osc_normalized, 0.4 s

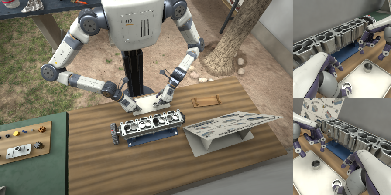R 372 -88 98, -17 47 -87, 94 34 0, 30, tips 15 16 124, 15 78 125, 6 44 74, -10 40 66, -22 39 59. L 376 41 99, -21 -46 -86, -91 41 0, 30, tips 14 -16 124, 15 -78 126, 6 -43 74, -10 -40 66, -22 -39 60. Base. Camera 787 -171 950, -46 16 -87, 31 95 1

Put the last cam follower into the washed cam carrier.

[-0.014, 0.010, -0.019, 0.000, 0.000, 0.000, 0.37, 0.000, 0.000, 0.000, 0.000, 0.000, 0.000, 0.000, 0.000, 0.000, 0.000, 0.000, 0.000, 0.000, 0.000, 0.000, -0.015, 0.003, -0.022, 0.000, 0.000, 0.000, 0.38, 0.000, 0.000, 0.000, 0.000, 0.000, 0.000, 0.000, 0.000, 0.000, 0.000, 0.000, 0.000, 0.000, 0.000, 0.000, 0.000, 0.000, 0.000]
